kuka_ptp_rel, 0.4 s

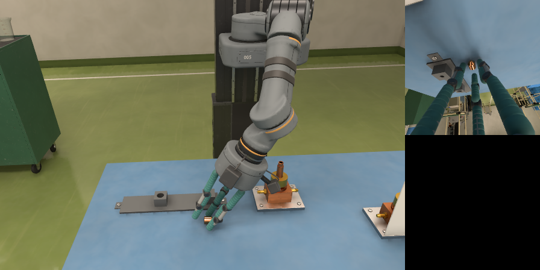R joints -42 62 80 57 -55 48 61, 622 -191 22, 0 -47 -88, 87 44 -24, 34. Torso joints 887. Base. Camera 1146 -201 554, -86 1 -50, 4 100 -3

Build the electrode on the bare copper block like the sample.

PTP_REL {A1 -5.42, A2 -0.94, A3 7.93, A4 -7.18, A5 -19.67, A6 10.81, A7 13.90}
